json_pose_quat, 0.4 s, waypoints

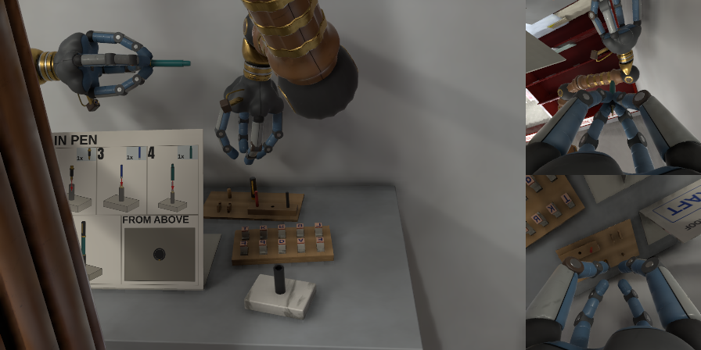R 729 -99 135, 1 21 -98, 90 43 10, 34, tips 0 -27 179, 27 -1 179, 0 26 179, -27 0 178. L 643 72 366, 10 -99 0, 91 9 -41, 6, tips 0 12 179, 14 -1 179, -1 -14 179, -12 0 179. Base. Camera -423 -435 674, 86 23 -45, 22 -97 -7
{"right": {"position": [0.729, -0.099, 0.135], "rotation": [0.054, -0.528, -0.843, -0.092], "gripper": 0.034, "thumb": [0.000, -0.027, 0.179], "index": [0.027, -0.001, 0.179], "middle": [0.000, 0.026, 0.179], "ring": [-0.027, 0.000, 0.178]}, "left": {"position": [0.643, 0.072, 0.366], "rotation": [0.412, 0.352, 0.614, -0.574], "gripper": 0.006, "thumb": [0.000, 0.012, 0.179], "index": [0.014, -0.001, 0.179], "middle": [-0.001, -0.014, 0.179], "ring": [-0.012, 0.000, 0.179]}, "base": [0.000, 0.000, 0.000]}

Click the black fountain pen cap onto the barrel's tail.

{"right": {"position": [0.740, -0.105, 0.102], "rotation": [-0.016, -0.346, -0.938, -0.007], "gripper": 0.033, "thumb": [0.000, -0.026, 0.179], "index": [0.027, 0.000, 0.179], "middle": [0.000, 0.027, 0.179]}, "left": {"position": [0.643, 0.073, 0.366], "gripper": 0.000, "thumb": [0.001, 0.004, 0.175], "index": [-0.001, -0.001, 0.170], "middle": [0.000, -0.004, 0.173], "ring": [-0.001, 0.000, 0.173]}}
